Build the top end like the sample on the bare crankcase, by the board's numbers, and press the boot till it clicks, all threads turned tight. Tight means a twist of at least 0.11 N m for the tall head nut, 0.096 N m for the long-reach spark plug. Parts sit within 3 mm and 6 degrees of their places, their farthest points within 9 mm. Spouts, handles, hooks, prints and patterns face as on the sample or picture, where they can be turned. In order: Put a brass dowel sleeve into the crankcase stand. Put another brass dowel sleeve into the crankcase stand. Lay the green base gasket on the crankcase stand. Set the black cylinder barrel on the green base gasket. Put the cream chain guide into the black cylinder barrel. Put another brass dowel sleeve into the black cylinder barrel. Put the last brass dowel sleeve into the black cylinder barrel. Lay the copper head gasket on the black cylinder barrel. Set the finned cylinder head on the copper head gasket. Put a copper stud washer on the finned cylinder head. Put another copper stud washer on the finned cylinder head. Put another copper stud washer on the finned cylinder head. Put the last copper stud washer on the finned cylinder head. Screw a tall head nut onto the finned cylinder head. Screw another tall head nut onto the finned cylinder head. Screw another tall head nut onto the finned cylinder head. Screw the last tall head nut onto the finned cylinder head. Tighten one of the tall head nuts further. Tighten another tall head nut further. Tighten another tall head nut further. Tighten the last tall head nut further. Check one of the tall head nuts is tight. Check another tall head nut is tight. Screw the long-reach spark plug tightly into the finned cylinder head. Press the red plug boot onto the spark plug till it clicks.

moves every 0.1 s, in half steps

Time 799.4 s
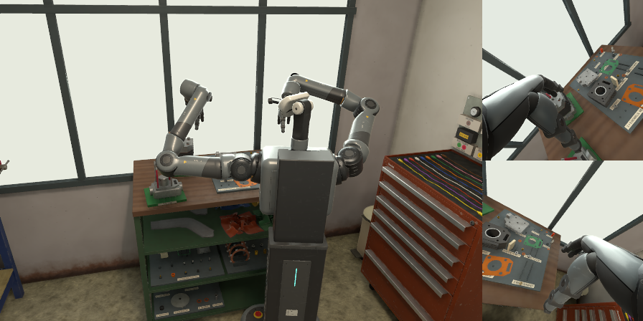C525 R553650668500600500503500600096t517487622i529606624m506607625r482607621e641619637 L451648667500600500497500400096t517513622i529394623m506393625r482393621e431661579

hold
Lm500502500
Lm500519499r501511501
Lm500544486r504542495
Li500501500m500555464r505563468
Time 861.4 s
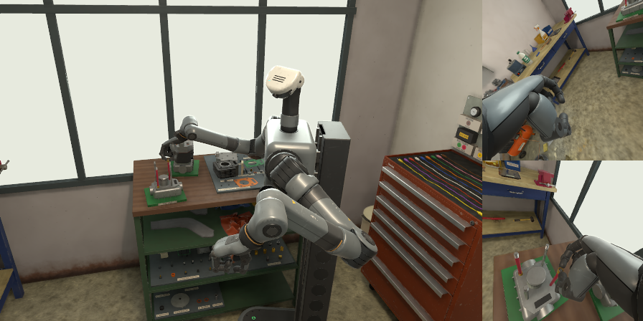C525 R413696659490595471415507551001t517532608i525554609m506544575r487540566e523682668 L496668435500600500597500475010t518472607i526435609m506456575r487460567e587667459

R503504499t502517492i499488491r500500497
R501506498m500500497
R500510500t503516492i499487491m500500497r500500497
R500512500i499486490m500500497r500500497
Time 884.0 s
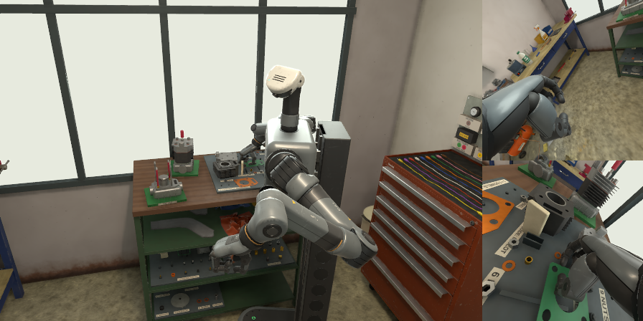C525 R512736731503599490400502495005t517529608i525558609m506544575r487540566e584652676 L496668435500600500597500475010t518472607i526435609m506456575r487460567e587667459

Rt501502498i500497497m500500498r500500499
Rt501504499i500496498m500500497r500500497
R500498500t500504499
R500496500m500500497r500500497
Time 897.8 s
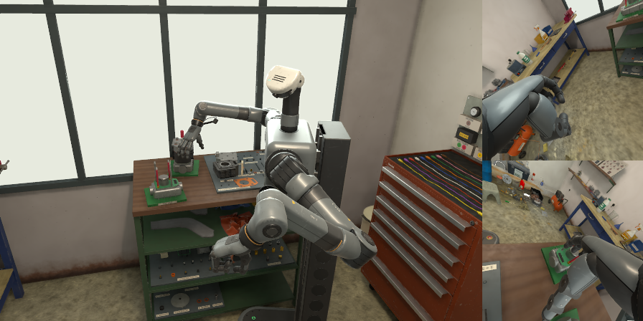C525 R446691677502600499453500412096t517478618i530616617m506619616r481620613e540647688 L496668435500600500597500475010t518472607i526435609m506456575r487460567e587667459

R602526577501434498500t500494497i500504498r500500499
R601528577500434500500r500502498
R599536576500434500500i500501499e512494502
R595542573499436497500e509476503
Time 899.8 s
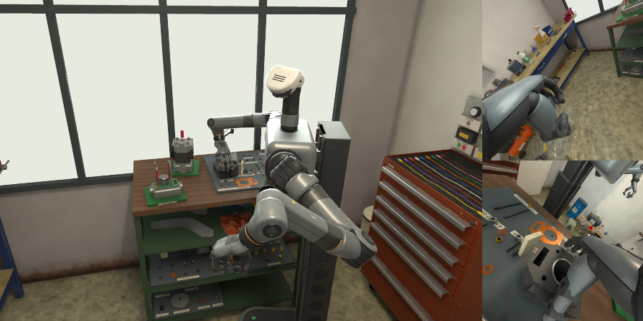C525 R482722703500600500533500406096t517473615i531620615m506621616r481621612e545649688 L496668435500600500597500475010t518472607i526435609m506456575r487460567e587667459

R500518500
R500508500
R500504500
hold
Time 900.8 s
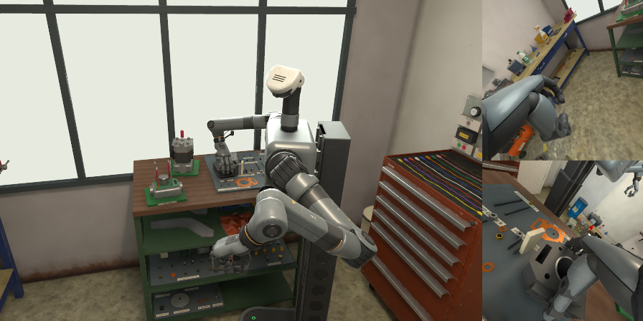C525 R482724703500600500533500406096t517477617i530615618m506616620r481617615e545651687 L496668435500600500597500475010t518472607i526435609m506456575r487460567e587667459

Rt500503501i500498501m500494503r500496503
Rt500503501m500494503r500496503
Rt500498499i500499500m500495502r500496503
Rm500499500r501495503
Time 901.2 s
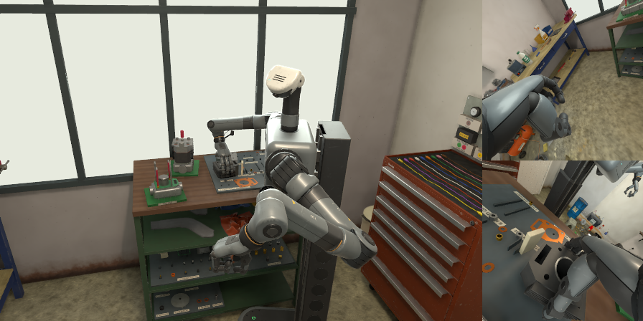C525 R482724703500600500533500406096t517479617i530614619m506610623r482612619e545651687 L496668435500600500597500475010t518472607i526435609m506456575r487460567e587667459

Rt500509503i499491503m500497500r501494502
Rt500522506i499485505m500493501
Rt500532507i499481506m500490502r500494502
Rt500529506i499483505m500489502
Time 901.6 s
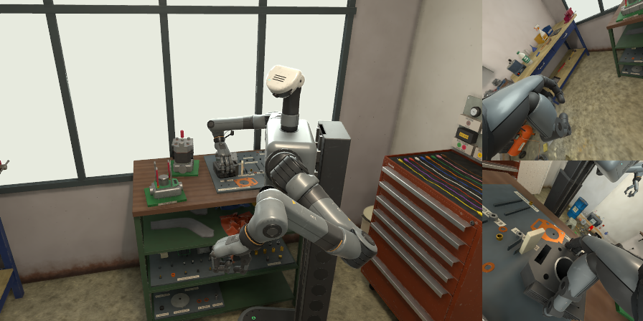C525 R482724703500600500533500406096t517483619i530611620m506609623r482609620e545651687 L496668435500600500597500475010t518472607i526435609m506456575r487460567e587667459

Ri499482505
Rt499527505i499482505r500492502
Ri499482505
hold
R500502500
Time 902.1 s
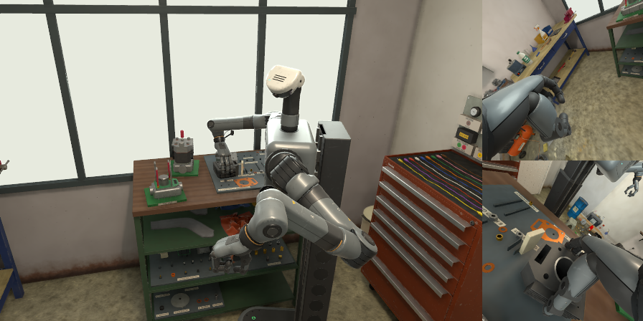C525 R482724703500600500533500406096t517483620i530611620m506609623r482609620e545651687 L496668435500600500597500475010t518472607i526435609m506456575r487460567e587667459

R500498500
R500494500
R498488499
R498478499t499525504i499482505m500487501
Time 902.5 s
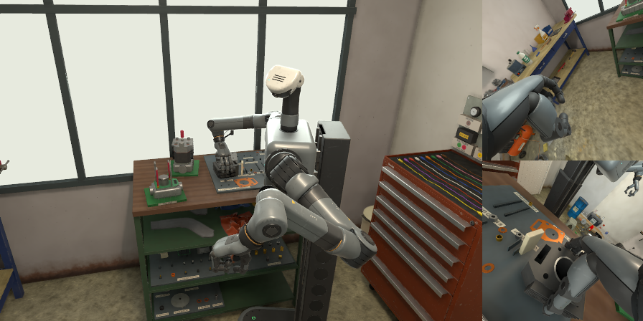C525 R482723703501600501533500406096t517484620i530611620m506610623r482610620e545650687 L496668435500600500597500475010t518472607i526435609m506456575r487460567e587667459

R497464497
R489438490
R477412480
R457402466t497524504i499481506e485464506
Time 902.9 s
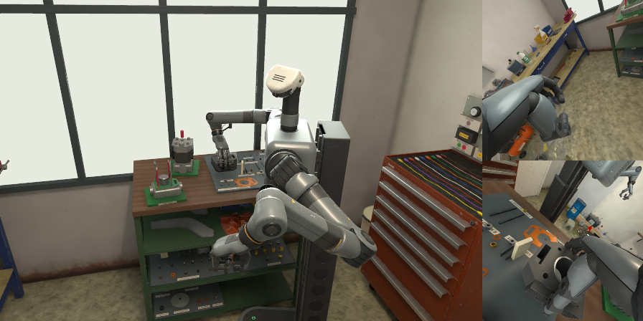C525 R479710701500600500533500406096t518484620i530611620m506610623r482610620e546646688 L496668436500600500597500475010t518472607i526435609m506456575r487460567e587667459

R438406451i499481506e465472505
R425416442i499481506r501490503e455472501
R418422438t497523504i499480506e446484498
R415430435i499480506e439498494
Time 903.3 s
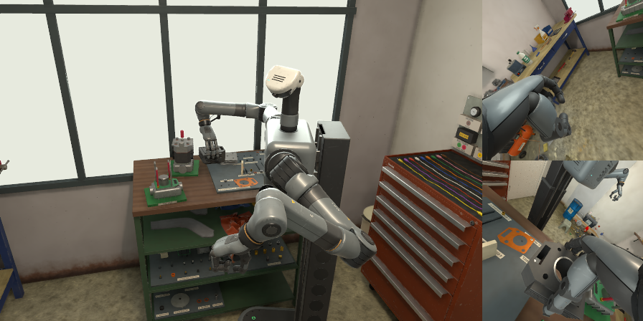C525 R462694689501600500533500406096t517483620i530611620m506610623r482610620e536641689 L496668435500600500597500475010t518472607i526435609m506456575r487460567e587667459

R414438430i499481505e427502490
R412442430i499481505e425502485
R410444429t498524504i499481505e420500479
R408446430i500482505e416490473
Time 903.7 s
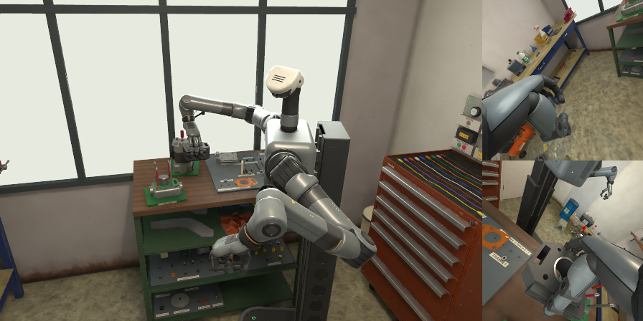C525 R443683674502600500533500406096t516483620i530611621m506609623r482609620e520642685 L496668435500600500597500475010t518472607i526435609m506456575r487460567e587667459

R406448428499502504500i500482505m500487502r501490503e410488467
R406450428i500482505e412484459
R409454426t498523504i500482505e409484450
R412462430i500482505r501489503e410484442
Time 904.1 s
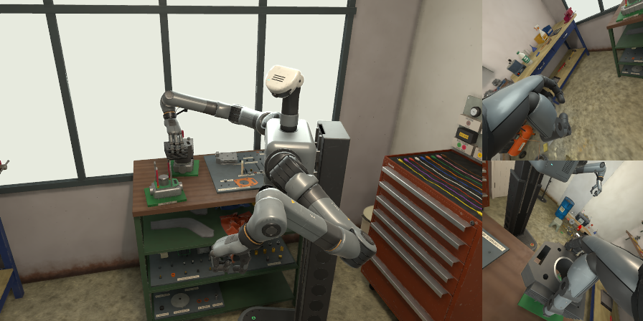C525 R423675659501600500533499406096t516483620i530611621m506609624r482609620e500639676 L496668435500600500597500475010t518472607i526435609m506456575r487460567e587667459

R417476433i500482505e416486435
R432492445i500482505
R451506458i500482505
R474512478i500482505
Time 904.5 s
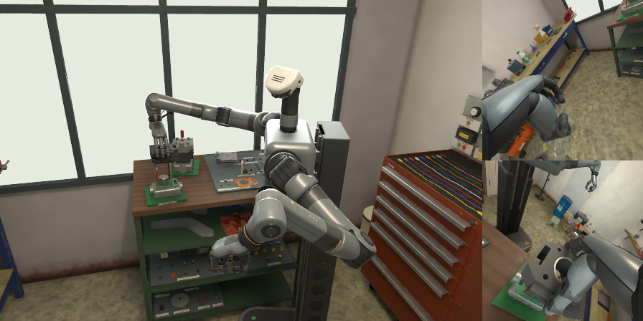C525 R409676648501600500533499406096t516483620i530611621m506609624r482609620e485638663 L496668435500600500597500475010t518472607i526435609m506456575r487460567e587667459

R490510492t498522504i500482505
R501504498i500482505
R504498499i500482505r501488503
Ri500482505
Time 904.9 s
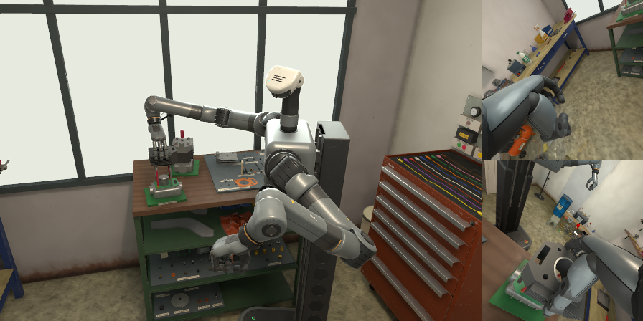C525 R409679648500600500533500405096t516483620i530611621m506609624r482609621e484639662 L496668435500600500597500475010t518472607i526435609m506456575r487460567e587667459

Ri500482505
Ri500482505
Ri500482505
R503490499i500482505
Rt498521504i500482505
R503488497503498499500i500482505
R503484492505498498500i500482505
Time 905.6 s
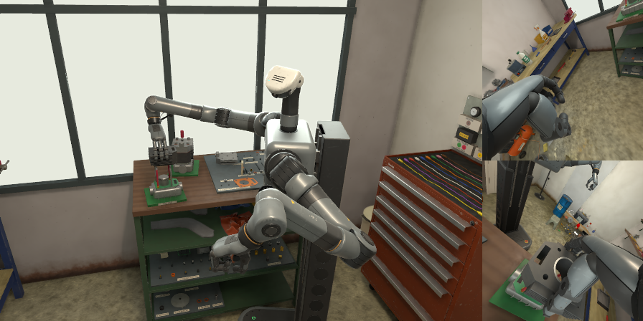C525 R409678648501600500533500406096t516483620i530611621m506609624r482609621e483639661 L496668435500600500597500475010t518472607i526435609m506456575r487460567e586667459

R503484491506498496500i500482505
Ri500482505
R503488497i500482505
Ri500482505
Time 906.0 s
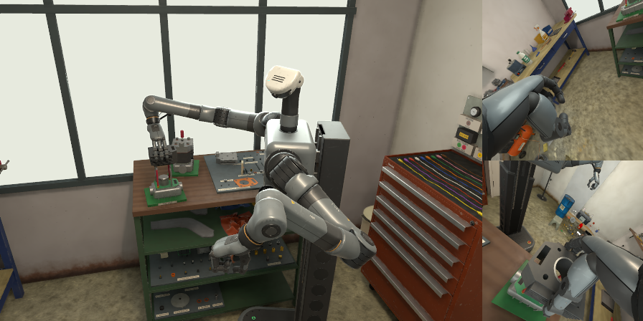C525 R409677647503600503534502406096t516483620i530611621m506609624r482609621e482638660 L496668435500600500597500475010t518472607i526435609m506456575r487460567e587667459

R503490499t499520504i500482505
Ri500482505m500486502
Ri500482505r500488503
Ri500482505r500488503
R503490497t498520504i500482505r500488503
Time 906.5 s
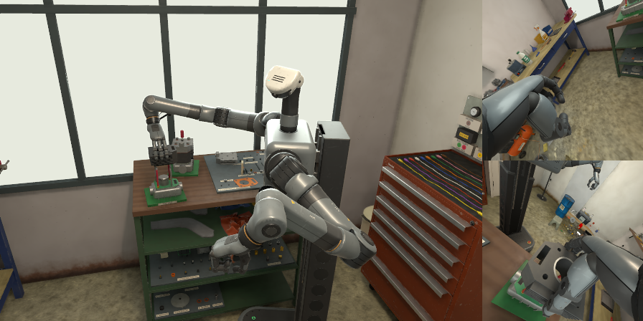C525 R409677647503600503534502406096t517483620i530610621m506609624r482609621e482638660 L496668435500600500597500475010t518472607i526435609m506456575r487460567e587667459

R505488498i500482505r500488503
R505488498i500482505r500488503
Rt497520504i500482505r500488503
Ri500482505r500488503
Ri500482505r500488503
Ri500482505r500488503
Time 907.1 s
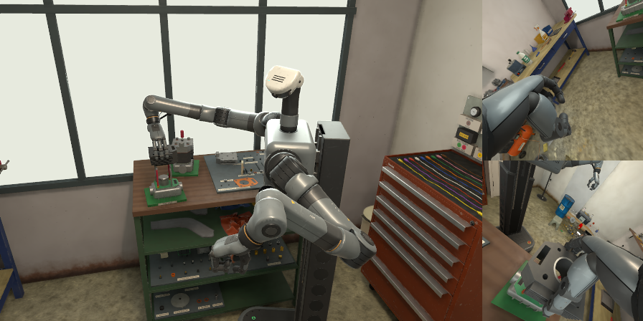C525 R409677647503600503534502406096t517482620i530610621m506609624r482609621e483638660 L496668435500600500597500475010t518472607i526435609m506456575r487460567e587667459

R503494497i500483505r500488503
R503500497500498500500i500483505r500488503
R503502497i500483505r500488503
R503502499i500482505r500488503
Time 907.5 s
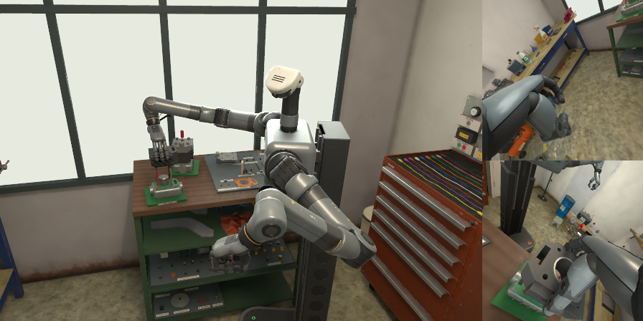C525 R409679646503600503535501406096t517482620i530610621m506609624r482608621e483639660 L496668435500600500597500475010t518472607i526435609m506456575r487460567e587667459

R503502499i500482505r500488503
R503502499i500482505r500488503
R503500497i500483505r500488503
R503500497i500483505r500488503
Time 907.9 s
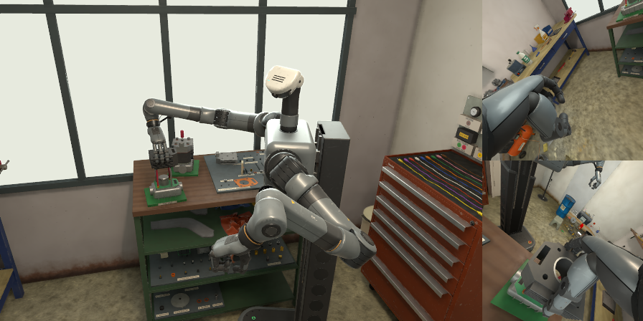C525 R409681646503600503535501406096t517482620i530610621m506609624r482608621e483640660 L496668435500600500597500475010t518472607i526435609m506456575r487460567e587667459

R503502499i500482505r500488503
R503502499i500482505r500488503
R504500499i500482505r500488503
R503500499i500482505r500488503
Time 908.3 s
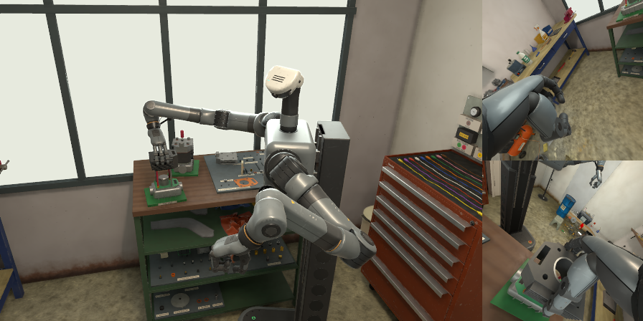C525 R409684646503600503535501406096t517482620i530610621m506609624r482608621e483641660 L496668435500600500597500475010t518472607i526435609m506456575r487460567e587667459

R503500499i500482505r500487503
R503502497i500482505r500487503
R503502499t496520504i500482505r500487503
R503502499i501483505r500487503
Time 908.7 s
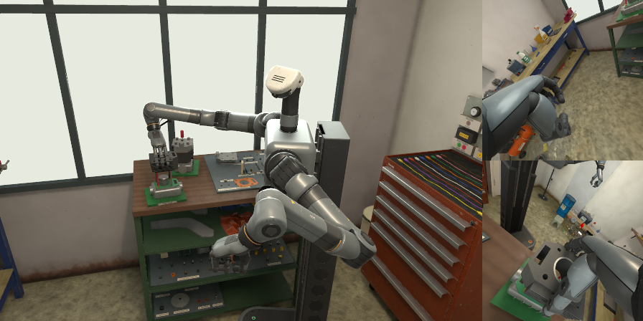C525 R409686646503600503535501406096t517482620i530610621m506609624r482608621e483642660 L496668435500600500597500475010t518472607i526435609m506456575r487460567e587667459

R503502499i501483505r500487503
R503502497i501483505r500487503
R503500499i501483505r500487503
Ri501483505r500487503
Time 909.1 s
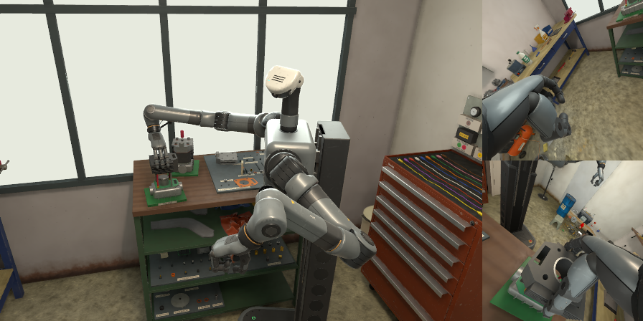C525 R409688647503600503535501406096t516482620i530610621m506609624r482608621e483643660 L496668435500600500597500475010t518472607i526435609m506456575r487460567e587667459

Ri501483505r500487503
Rt498520504i501483505r500487503
Ri501483505r500487503
R503492497i501483505r500487503
R503498499i501483505r500487503
R503504499i501483505r500487503
R503508499i501483505r500487503
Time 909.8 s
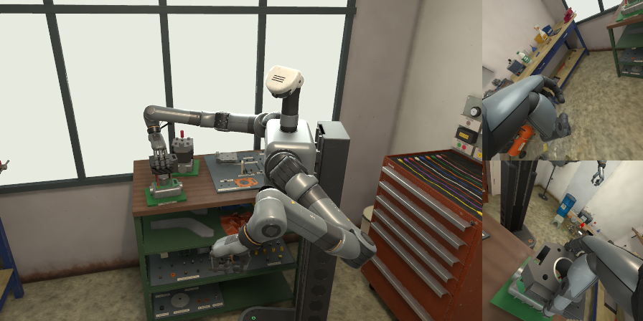C525 R409690646503600503535501406096t517482620i530610621m506609624r482608621e483644660 L496668435500600500597500475010t518472607i526435609m506456575r487460567e587667459

R503512499i501483505r500487503
R503516499i501483505r500487503
R503518499i501483505r500487503
R503518499i501483505r500487503
